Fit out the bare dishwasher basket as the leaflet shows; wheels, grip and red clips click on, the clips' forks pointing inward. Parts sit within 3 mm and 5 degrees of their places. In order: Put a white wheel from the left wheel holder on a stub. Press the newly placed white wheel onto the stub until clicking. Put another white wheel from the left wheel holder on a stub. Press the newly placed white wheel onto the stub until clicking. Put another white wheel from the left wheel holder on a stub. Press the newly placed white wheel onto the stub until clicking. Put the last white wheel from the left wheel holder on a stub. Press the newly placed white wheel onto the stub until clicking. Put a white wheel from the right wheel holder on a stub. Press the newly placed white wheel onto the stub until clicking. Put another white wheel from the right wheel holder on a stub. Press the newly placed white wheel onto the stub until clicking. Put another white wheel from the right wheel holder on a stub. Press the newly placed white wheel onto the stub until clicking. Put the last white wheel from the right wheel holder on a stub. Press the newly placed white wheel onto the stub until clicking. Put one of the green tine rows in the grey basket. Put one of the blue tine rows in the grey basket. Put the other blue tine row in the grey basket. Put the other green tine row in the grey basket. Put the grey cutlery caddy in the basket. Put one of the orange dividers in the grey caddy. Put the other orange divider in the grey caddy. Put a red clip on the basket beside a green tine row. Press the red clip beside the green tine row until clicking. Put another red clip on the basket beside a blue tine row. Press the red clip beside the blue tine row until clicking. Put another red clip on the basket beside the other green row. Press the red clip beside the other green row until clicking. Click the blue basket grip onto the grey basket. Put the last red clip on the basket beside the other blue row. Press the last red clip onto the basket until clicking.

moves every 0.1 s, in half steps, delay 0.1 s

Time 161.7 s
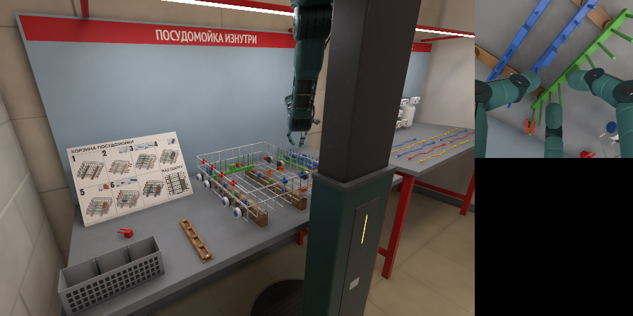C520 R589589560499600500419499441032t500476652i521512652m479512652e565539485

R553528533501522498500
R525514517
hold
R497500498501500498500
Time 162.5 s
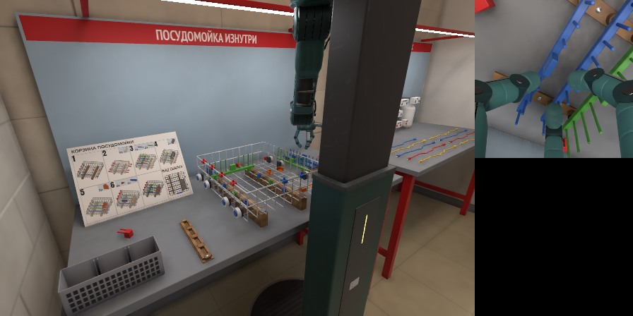C520 R596593564500600500414500449032t500476652i521512652m479512652e568536490

hold
R499500502
hold
hold
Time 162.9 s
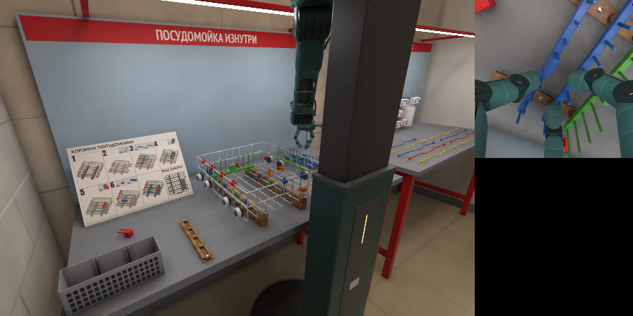C520 R596593564500600500414500449032t500476652i521512652m479512652e568536490

hold
R500526500
R500552500
R498560499
R500552500500500500500
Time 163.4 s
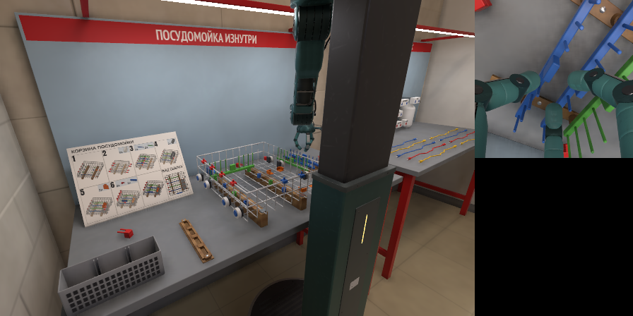C520 R596600564500600500414500449032t500476652i521512652m479512652e568536491

R500542500
R500530500
R500514500
hold
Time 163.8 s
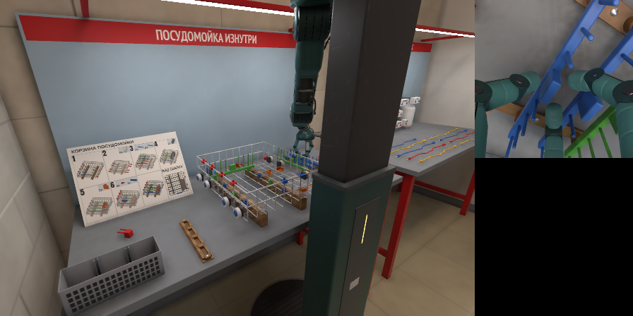C520 R596608564500600500414500449032t500476652i521512652m479512652e568535492

hold
Rt500502500i498499500m502499500
Rt500508500i493496500m507496500
Rt500512500i490494500m510494500
Rt500503499i496497498m504498498
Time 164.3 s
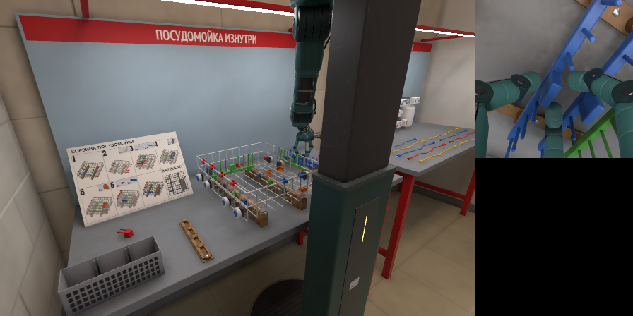C520 R596608564500600500414500449024t500480652i518510653m482510652e568535492

Rt500510495i487492493m513493493
Rt500516491i479488487m520488487
Rt500521489i476486484m524486484
R500494500i481489487m518489488
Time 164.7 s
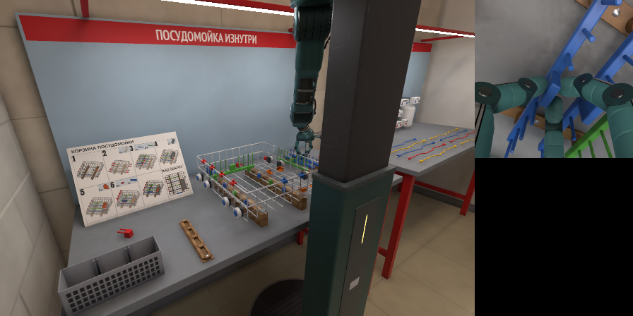C520 R596608564500600500414500449007t500483652i508505649m492505648e568535492

R500488500i483490487m517490488
R500482500i484490488
R500478500
R500476500
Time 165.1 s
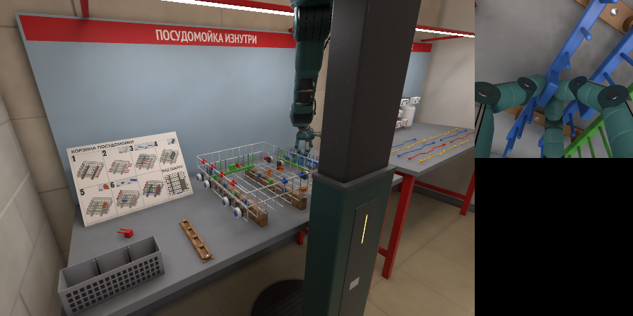C520 R596606564500600500414500449005t500483652i507504648m494504648e568536491

R500476500
hold
R498494499
hold
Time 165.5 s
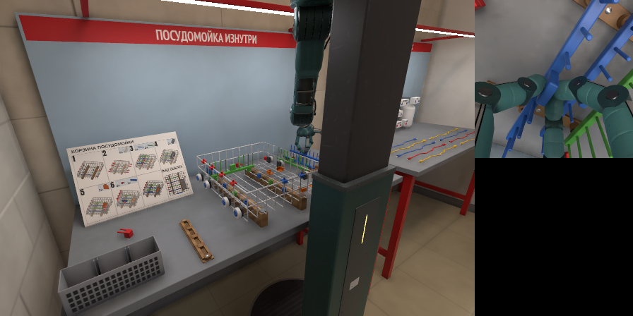C520 R596602564500600500414500449005t500483652i507504648m494504648e568536491

R500500500
R500496497500498500500
R495464491503492500500
R485432481506484499500
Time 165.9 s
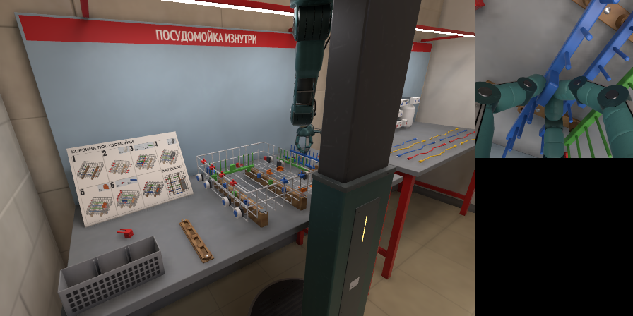C520 R595601564500600500414500448005t500483652i507504648m494504648e568537489

R470414467506476499500
R457414454503470500500t500522488i484490488m515490488
R445420447503468500500i485490488m515490488
R437428444503468500500i485490488m515490488
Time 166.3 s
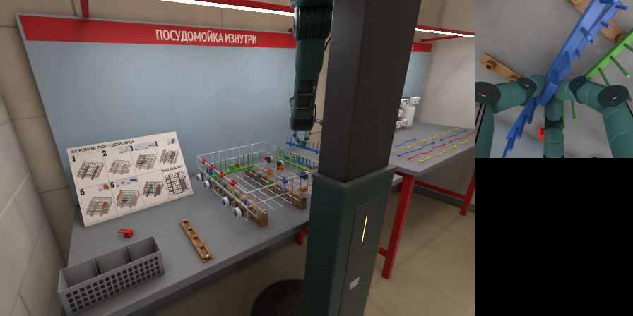C520 R589583556500600504425503434005t500483652i507504648m494504648e564542477

R431436442500468500500i485489488m515490488
R428442439500466500500i485489488m515490488
R425450437500466500500i485489488m515490488
R420458433500466500500i485489489m515489489
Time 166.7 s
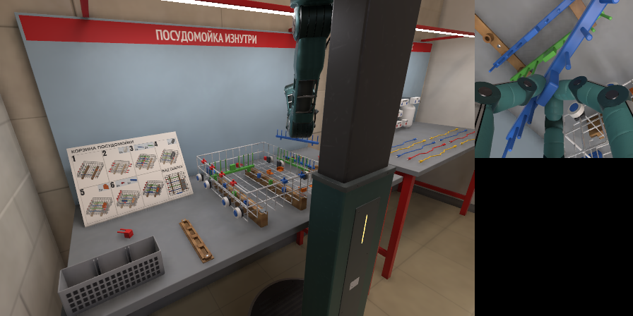C520 R574570544500600506443505418005t500483652i507504648m494504648e561545467

R417468430500464500500i485489489m515489489
R417478430498464499500i485489489m515489489
R416488429498464499500i485489488m515489488
R415496426498464499500i485489488m515489488
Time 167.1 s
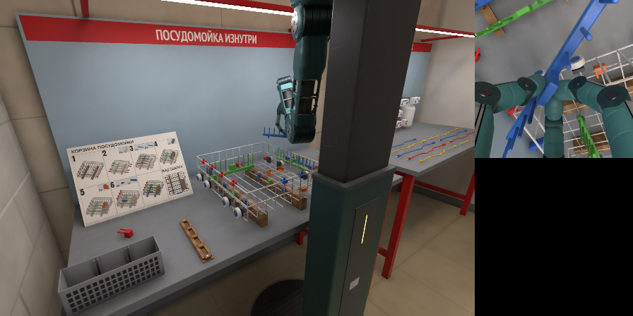C520 R557564529500600507465506406005t500483652i506504649m494504648e559547455

R415504426497464498500i485489488m515489488
R417510428497464498500i485489488m515489488
R415518426498462499500i485489488m515489488
R418526426497462500500i485489488m515489488
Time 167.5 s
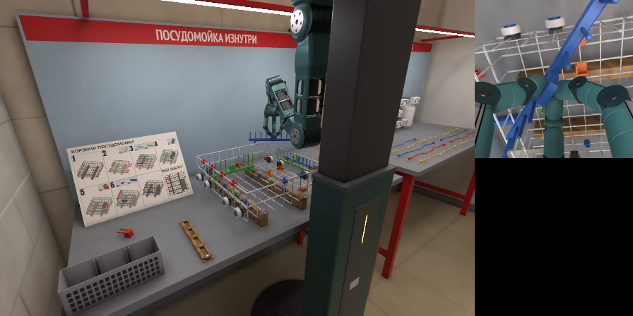C520 R540564514501600506491506401005t500483652i506504649m494504648e563547444

R423536427497462500500i485489488m515489488
R426544429497462500500i485489488m515489488
R427554431497464500500i486488488m515489488
R430562433498464503500i486488488m514489488
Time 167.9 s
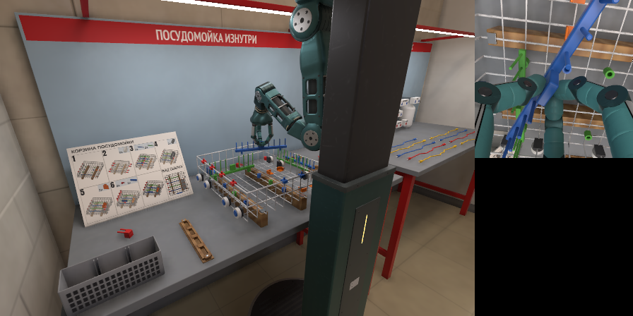C520 R524572499500600505519505402005t500483652i506504649m494504648e572546440

R433566433498464503500i486488488m514488488
R436566435498464503500i486488488m514488488
R446560443498468503500i486488488m514488488
R457550454498474503500i486488488m514488488
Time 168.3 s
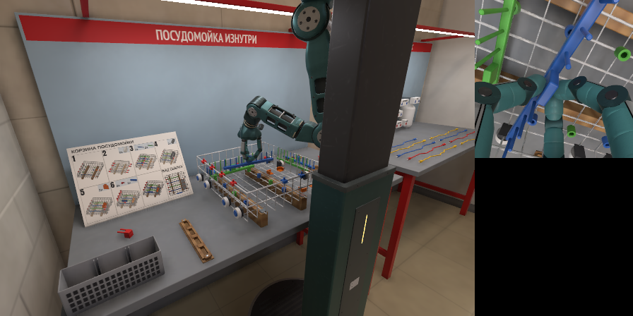C520 R511585486498600504543504410005t500483652i506504649m494504648e578545442

R475530473499486502500i486488488m514488488
Ri486488488m514488488
Ri486488488m514488488
R500500500499500502500i486488488m514488488
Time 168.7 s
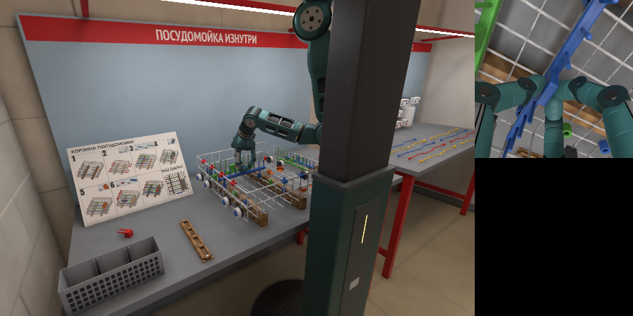C520 R506590481497600503551504414005t500483652i506504649m494504648e579545443

Ri486488488m514488488
Ri486488488m514488488
Ri486488488m514488488
R497502500i486488488m514488488
R497506500i486487488m514488488
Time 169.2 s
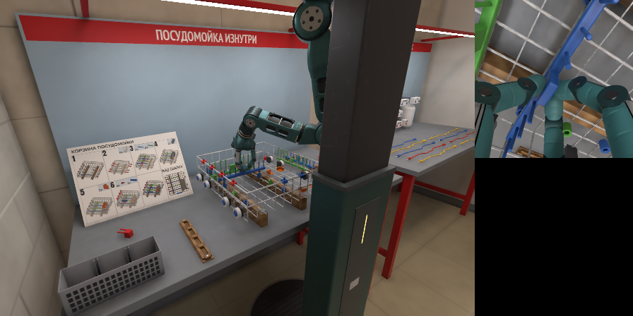C520 R506590481497600503551504414005t500483652i506504649m494504648e579545443

R497508500i486487488m514488488
R499508502i487487488m514487488
R500508500i487487488m514487488
R500508500i487487488m514487488
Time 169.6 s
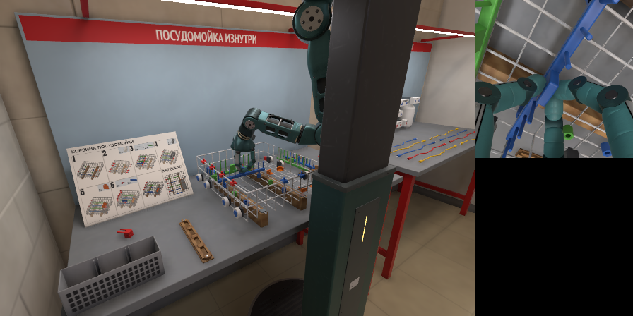C520 R506592481497600503551504414005t500483652i506504649m494504648e578545443

R500510500i487487488m514487488
R500510500i487487488m513487488
R500510500i487487488m513487488
R500510500i487487489m513487489
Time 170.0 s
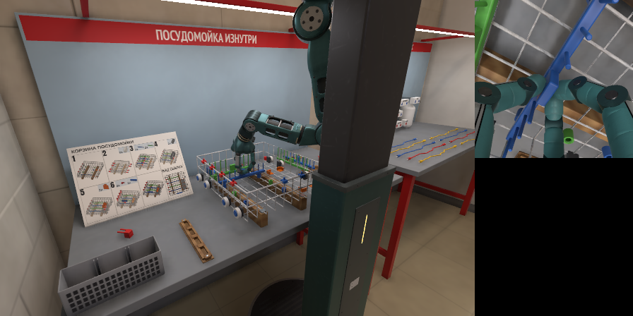C520 R506594481497600503551504414005t500483652i506504649m494504648e579545443

Ri487487489m513487489
Ri487487489m513487489
Ri487487489m513487489
Ri487487489m513487489
Rt500517491i490491492m510491492
Rt500506498i497497498m504497498
Rt500499500i501500500m499500500
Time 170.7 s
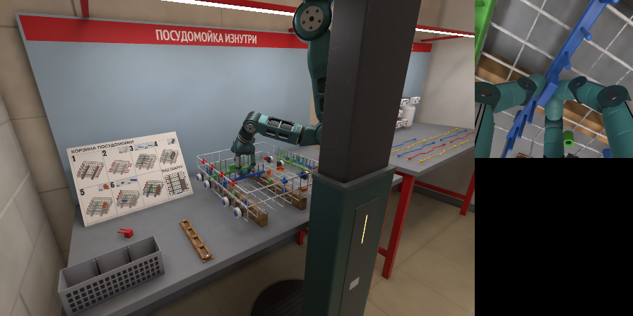C520 R506595481497600503551504414005t500482652i507504649m494504648e579545443

R500502500t500499500i501501500m499501500
Rt500499500i502501500m498501500
Rt500498499i502501500m498501500
Rt500495499i508504501m493504501
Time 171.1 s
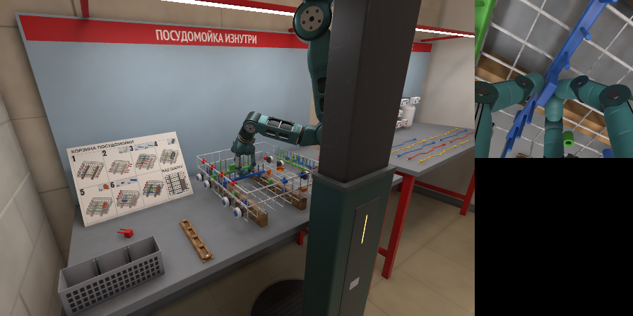C520 R506595481497600503551504414010t500480653i509505649m492505649e579545443

Rt500492499i512507502m487507502
Rt500495500i511506503m489507503
Rt500499501
R500496500i504502502m496502502
